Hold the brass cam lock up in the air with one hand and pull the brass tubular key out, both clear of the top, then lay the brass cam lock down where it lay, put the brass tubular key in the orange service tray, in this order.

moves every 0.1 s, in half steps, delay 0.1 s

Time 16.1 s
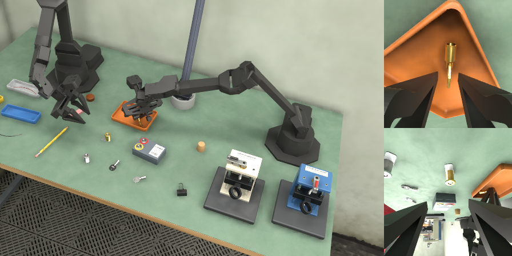C545 R432751506573567487515503599046 L473775532479593530419501441027

L492458504
L491438503502500507500
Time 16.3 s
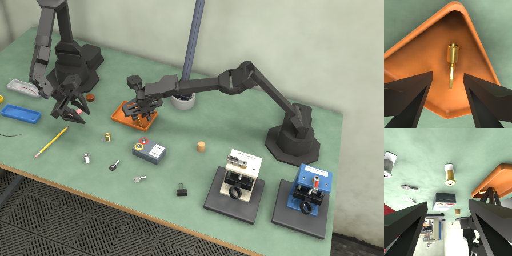C545 R432751506573567487515503599046 L474775532480593530419502441034

L492414499
L501388490
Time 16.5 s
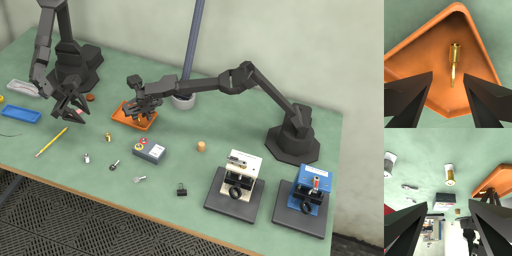C545 R432751506573567487515503599046 L474774533482593531419504441034

L512360477
L529352459
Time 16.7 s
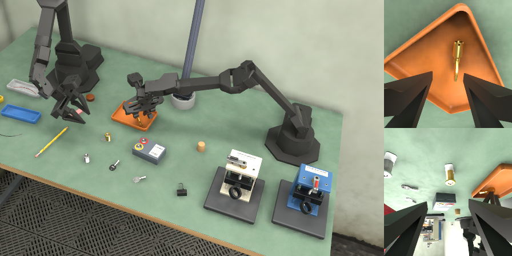C545 R432751506573567487515503599046 L475770533483593531419504442034

L546368444
L546392444
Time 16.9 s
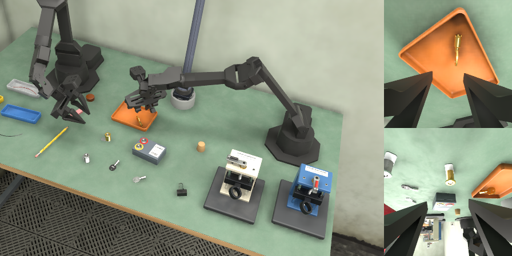C545 R432751506573567487515503599046 L478761530481593531419503442034

L536414455
L522434473
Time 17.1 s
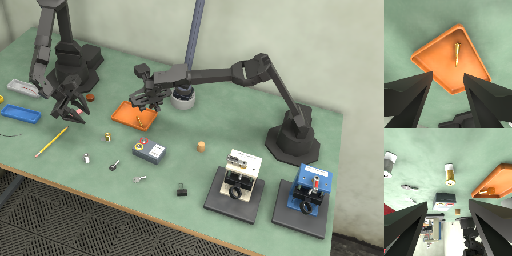C545 R432751506573567487515503599046 L482756526481593531419503441034

hold
hold
